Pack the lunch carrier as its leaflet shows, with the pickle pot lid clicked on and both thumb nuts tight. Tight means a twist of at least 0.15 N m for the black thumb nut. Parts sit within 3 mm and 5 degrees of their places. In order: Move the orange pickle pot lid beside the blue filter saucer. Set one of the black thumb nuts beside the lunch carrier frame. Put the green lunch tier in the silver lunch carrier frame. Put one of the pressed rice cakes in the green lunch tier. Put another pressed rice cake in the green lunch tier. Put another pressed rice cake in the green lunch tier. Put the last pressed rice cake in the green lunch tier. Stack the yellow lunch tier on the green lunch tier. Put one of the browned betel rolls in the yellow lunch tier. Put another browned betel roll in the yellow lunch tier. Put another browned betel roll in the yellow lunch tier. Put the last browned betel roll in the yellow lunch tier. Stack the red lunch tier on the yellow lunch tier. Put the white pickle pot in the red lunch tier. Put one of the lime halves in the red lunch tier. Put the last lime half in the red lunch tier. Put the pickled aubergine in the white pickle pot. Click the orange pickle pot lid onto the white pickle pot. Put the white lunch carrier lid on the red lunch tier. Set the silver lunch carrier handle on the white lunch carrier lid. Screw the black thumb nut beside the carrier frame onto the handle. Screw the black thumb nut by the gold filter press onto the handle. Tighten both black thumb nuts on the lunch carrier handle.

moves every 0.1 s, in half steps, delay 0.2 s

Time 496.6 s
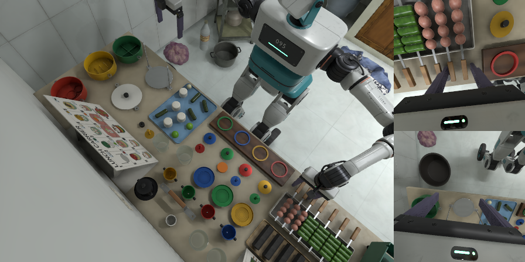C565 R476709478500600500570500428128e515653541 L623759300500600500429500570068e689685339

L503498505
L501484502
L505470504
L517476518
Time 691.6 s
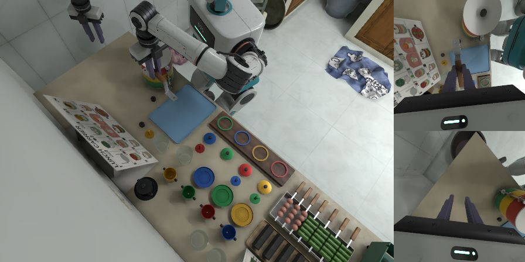C565 R391718466500600500598500483036e430663529 L466688401500600500573500568017e527634360

L480500604501502502500
L482500603
L482500603e459488572
L482506603e461490576
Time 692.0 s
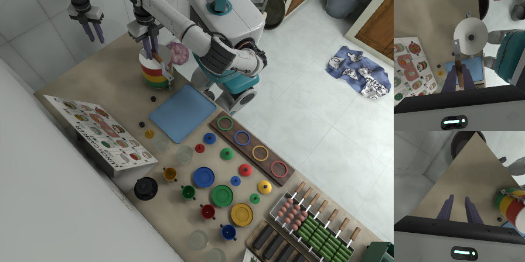C565 R391718466500600500598500483036e430663529 L461688424500600499574500567017e516631374

L482520596501502502500e462500570
L485536582
L491544549
L495542518502502499500e480520499
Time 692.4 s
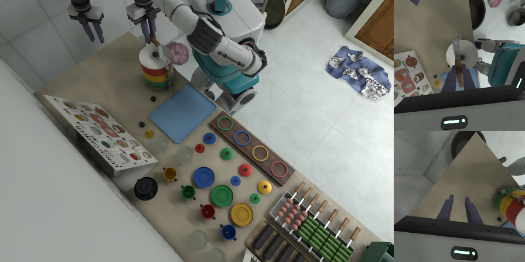C565 R391718466500600500598500483036e430663529 L458693445500600499574501567017e508631390

L499526503e486516490
hold
hold
hold
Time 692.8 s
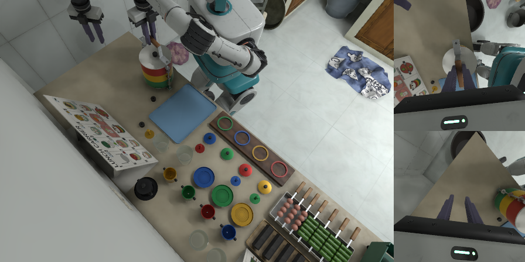C565 R391718466500600500598500483036e430663529 L457699448500600500575500566017e505634390

hold
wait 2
L499514498
L499530496
L501530497
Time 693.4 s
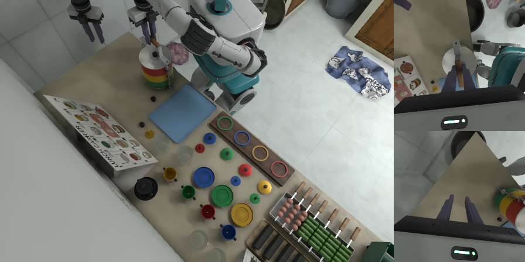C565 R391718466500600500598500483036e430663529 L457699448500600500575500566017e505634390

L500520500501500502500
hold
hold
hold
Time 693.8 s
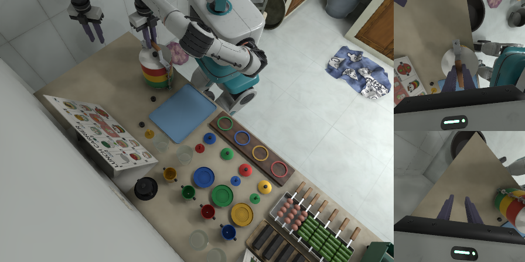C565 R391718466500600500598500483036e430663529 L457705447500600500575500566017e504635388

L500500500
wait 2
L502504499
L502508499
L502510499
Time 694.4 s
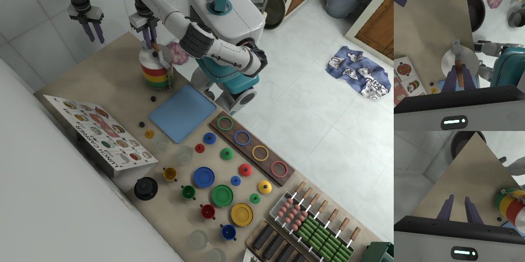C565 R391718466500600500598500483036e430663529 L457705447500600500575500566017e504635388

L502510499501498502500
hold
L500502500500500500514
hold
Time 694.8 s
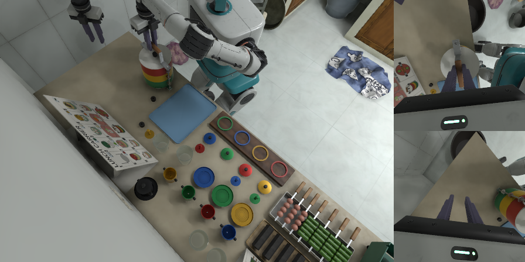C565 R391718466500600500598500483036e430663529 L457707447499600501575500567017e504636387

hold
hold
hold
hold
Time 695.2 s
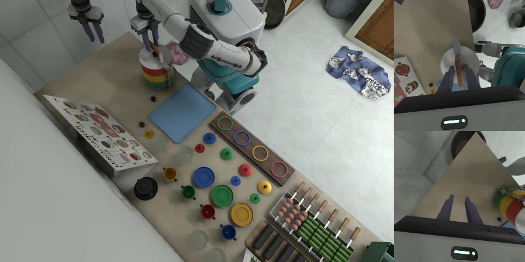C565 R391718466500600500598500483036e430663529 L457707447499600501575500567031e504636387

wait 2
L500472500
L499442496500502500505
L498432475500510500500
L495438453500520500500
L492458426500528500500
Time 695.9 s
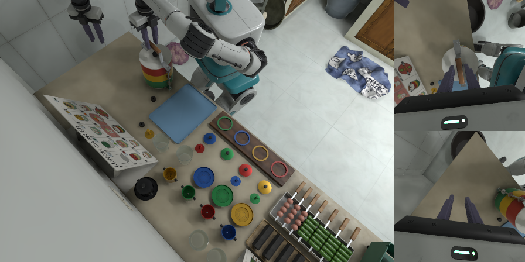C565 R391718466500600500598500483036e430663529 L457699446499600501576500565031e506634387

R500498500 L491478406499534498500
R502486499502498499500 L489492397499536498500e521518441
R506470494 L488498398498536501500e523518444
R526456478500494500500 L491500398498538501500e520522446
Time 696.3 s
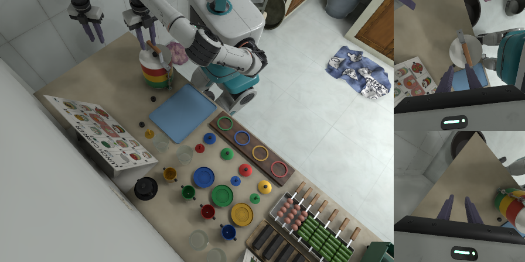C565 R391718466500600500598500483036e430662529 L455691429499600501589500546036e510636375

R546450460500492500500 L491502398497538499500e519524452
R565462445500492500500 L489504400497536499500
R579482434500490500500 L488506398497536499500
R584494431500490500500e504482462 L489510400499536498500
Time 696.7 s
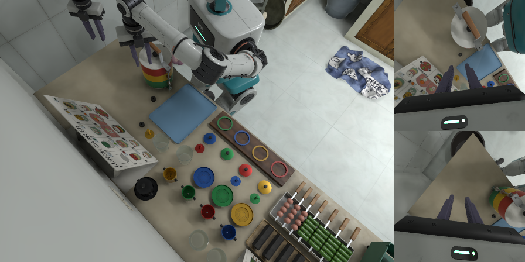C565 R398708459500600500599500487036e431658524 L453691406499600501598501519036e515642363

R584500431500490500500e505480456 L489516400500538500500
R582504432500490500500 L490524401498538501500
R582508429499490498500 L489530404498536501500
R581516430499490498500 L490540408497536499500
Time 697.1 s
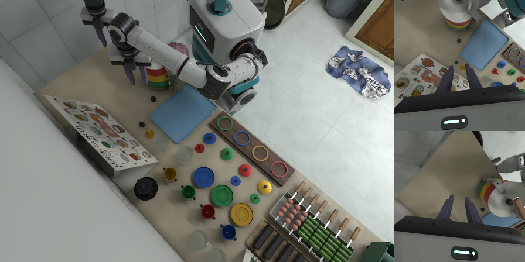C565 R416707444499600500600501495036e432654515 L451694384500600501600500491036e518648355

R582524432499490498500e508496440 L491554417497538499500
R580532436499490498500e511496440 L493570435498536501500
R575542436499490498500 L494576454498532501500
R569558440499492498500 L496568476498524501500
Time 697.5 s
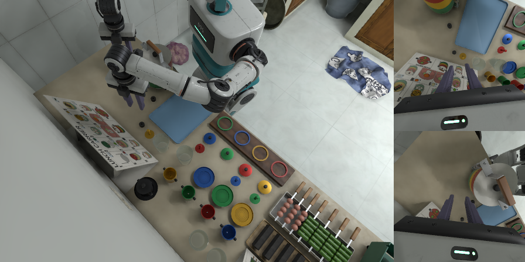C565 R435711429499600500600501503036e433653501 L449704365500600501593500464036e520657349

R561570448499492498500 L498552494500512500500
R552582459500490500500 L500526500500504500500
R538592467498490501500e502536460
R526598478497490499500e498540472
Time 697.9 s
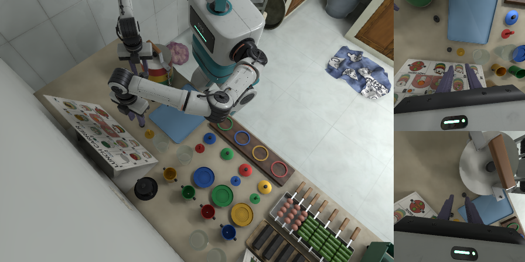C565 R449725416500600501600500509036e435659488 L448718360500600500587500450036e521662346

R516594487499490498500e495546482
R506576494e495540489
R502554499e497524495
R500528500498498501500e497514499 L501500502
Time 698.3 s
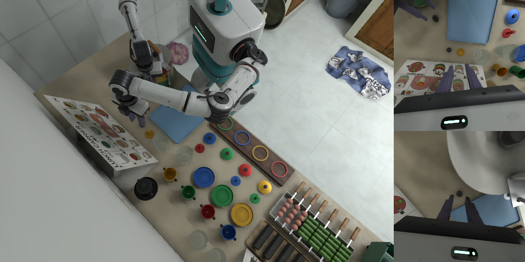C565 R454746412500600501599500517036e434668483 L448718360500600500587500450036e521662346

R500508500e498506501
hold
hold
hold
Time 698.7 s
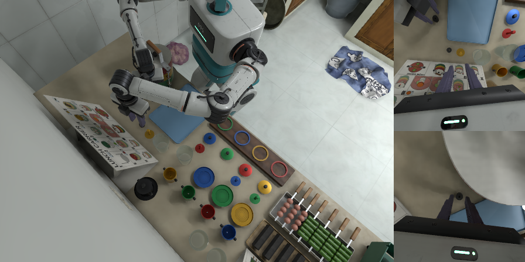C565 R454751412500600500598500518036e434670483 L448718360500600500587500450036e521662346

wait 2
R500520500
R501538497
R501540497
R500528500
